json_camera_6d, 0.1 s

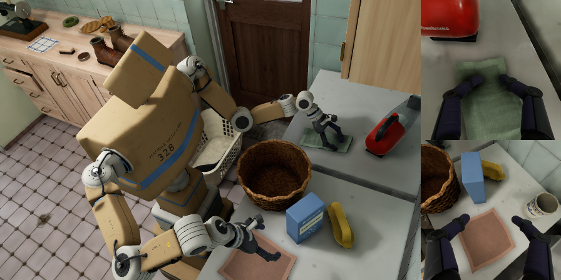R 171 295 969, 71 27 66, 37 65 -66, 78, tips 0 -48 146, 0 47 147. L 531 16 1374, 64 74 20, -63 66 -41, 30, tips 0 24 146, 0 -23 146. Camera 1139, -18 -65 -74
{"right": {"position": [0.171, 0.295, 0.969], "rotation": [0.606, -0.708, -0.362, 0.367, 0.653, -0.663], "gripper": 0.078, "thumb": [0.000, -0.048, 0.146], "index": [0.000, 0.047, 0.147]}, "left": {"position": [0.531, 0.016, 1.374], "rotation": [0.434, -0.139, -0.890, -0.632, 0.657, -0.410], "gripper": 0.030, "thumb": [0.000, 0.024, 0.146], "index": [0.000, -0.023, 0.146]}}

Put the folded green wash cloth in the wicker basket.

{"right": {"position": [0.171, 0.296, 0.969], "rotation": [0.607, -0.708, -0.362, 0.366, 0.653, -0.663], "gripper": 0.078, "thumb": [0.000, -0.047, 0.146], "index": [0.000, 0.047, 0.147]}, "left": {"position": [0.531, 0.018, 1.376], "rotation": [0.435, -0.138, -0.890, -0.632, 0.657, -0.411], "gripper": 0.030, "thumb": [0.000, 0.024, 0.146], "index": [0.000, -0.023, 0.147]}}
